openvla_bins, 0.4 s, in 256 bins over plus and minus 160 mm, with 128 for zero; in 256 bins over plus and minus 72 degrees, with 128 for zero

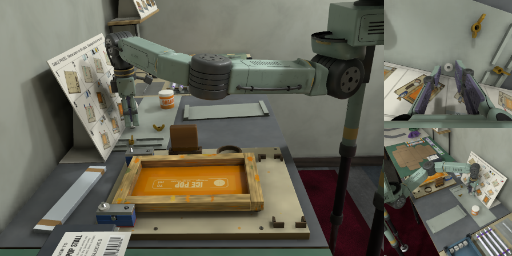R -200 -31 1090, 7 90 42, 18 41 -90, 31. Base. Camera 454, -7 -90 -42

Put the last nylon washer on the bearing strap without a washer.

129 136 131 128 128 128 67 128 128 128
